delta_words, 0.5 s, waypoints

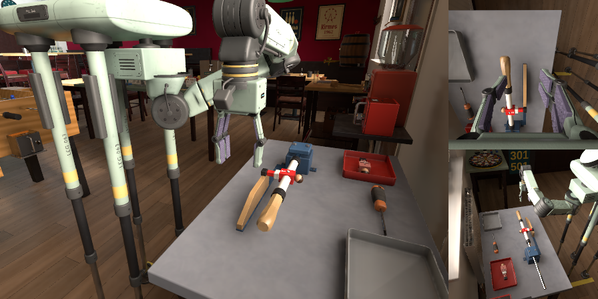R 29 193 462, 2 100 3, -90 0 43, 60. Base. Camera 1177, 0 36 93, 100 1 0

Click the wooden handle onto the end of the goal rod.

done
